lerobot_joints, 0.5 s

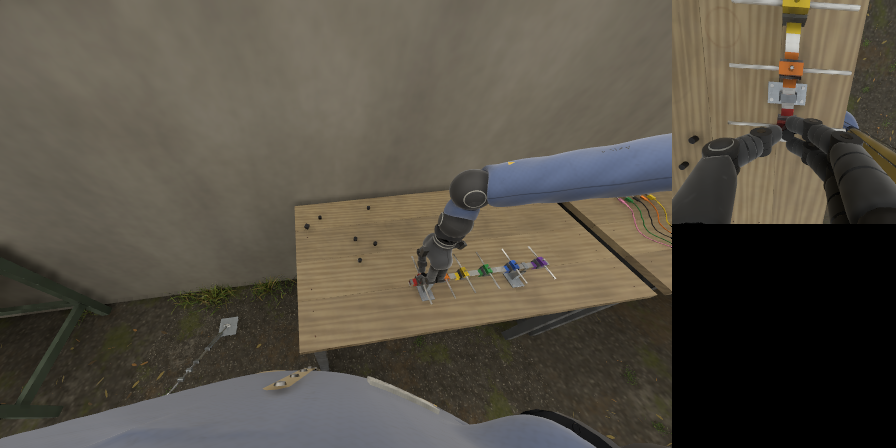R joints 102 44 -125 131 -64 -11 -26, 538 -231 144, 1 0 -100, -95 -30 0, 3, tips 0 -13 176, 15 11 178, -15 14 178. Torso joints 863. Base. Camera 133 5 834, 63 10 -77, 16 -99 0
{"j1.pos": 101.9, "j2.pos": 44.3, "j3.pos": -125.2, "j4.pos": 130.9, "j5.pos": -64.1, "j6.pos": -11.0, "j7.pos": -25.8, "grip.pos": 2, "thumb_x.pos": 0.0, "thumb_y.pos": -13.4, "thumb_z.pos": 176.5, "index_x.pos": 15.2, "index_y.pos": 11.2, "index_z.pos": 177.7, "middle_x.pos": -15.2, "middle_y.pos": 13.8, "middle_z.pos": 178.1, "t1.pos": 862.6, "forward.pos": 0.0, "left.pos": 0.0, "turn_left.pos": 0.0}

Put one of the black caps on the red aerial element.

{"j1.pos": 101.4, "j2.pos": 44.3, "j3.pos": -125.3, "j4.pos": 130.7, "j5.pos": -63.9, "j6.pos": -11.5, "j7.pos": -26.1, "grip.pos": 0, "thumb_x.pos": 0.0, "thumb_y.pos": -5.0, "thumb_z.pos": 172.6, "index_x.pos": 15.2, "index_y.pos": 7.9, "index_z.pos": 176.5, "middle_x.pos": -15.2, "middle_y.pos": 4.7, "middle_z.pos": 174.9, "t1.pos": 862.6, "forward.pos": 0.0, "left.pos": 0.0, "turn_left.pos": 0.0}
